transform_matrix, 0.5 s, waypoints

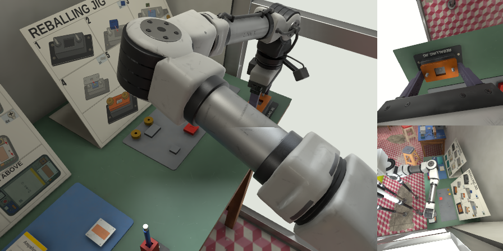R 496 -418 40, 0 -1 -100, 7 100 -1, 83. Base. Camera 397 197 546, 31 -62 -72, -88 -48 3
matrix: -0.997 0.071 0.004 0.496 0.071 0.997 -0.006 -0.418 -0.004 -0.005 -1.000 0.040; gripper: 0.083
base: 0.000 0.000 0.000

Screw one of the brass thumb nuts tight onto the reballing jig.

matrix: -0.998 0.063 0.001 0.497 0.063 0.998 -0.006 -0.417 -0.001 -0.006 -1.000 0.055; gripper: 0.091
